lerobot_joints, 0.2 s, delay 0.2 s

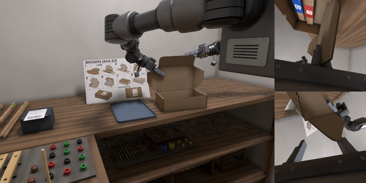R joints 67 46 -81 118 -9 -19 94, 575 -63 278, 56 80 -22, -74 60 31, 79. L joints 85 29 -99 70 -45 46 41, 596 100 183, -19 -79 -58, 97 -25 1, 3. Torso joints 764. Base. Camera -283 647 362, 88 -39 -26, -41 -91 -4
{"right_j1.pos": 66.7, "right_j2.pos": 46.2, "right_j3.pos": -80.9, "right_j4.pos": 118.3, "right_j5.pos": -8.6, "right_j6.pos": -18.7, "right_j7.pos": 94.0, "right_grip.pos": 72, "left_j1.pos": 85.2, "left_j2.pos": 29.3, "left_j3.pos": -98.8, "left_j4.pos": 70.0, "left_j5.pos": -45.2, "left_j6.pos": 46.4, "left_j7.pos": 40.8, "left_grip.pos": 2, "t1.pos": 764.4, "forward.pos": 0.0, "left.pos": 0.0, "turn_left.pos": 0.0}

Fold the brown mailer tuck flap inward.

{"right_j1.pos": 57.6, "right_j2.pos": 48.0, "right_j3.pos": -81.9, "right_j4.pos": 119.5, "right_j5.pos": 0.5, "right_j6.pos": -14.6, "right_j7.pos": 91.2, "right_grip.pos": 72, "left_j1.pos": 85.2, "left_j2.pos": 29.1, "left_j3.pos": -98.8, "left_j4.pos": 69.5, "left_j5.pos": -45.6, "left_j6.pos": 46.8, "left_j7.pos": 41.5, "left_grip.pos": 0, "t1.pos": 763.9, "forward.pos": 0.1, "left.pos": 0.0, "turn_left.pos": 0.0}
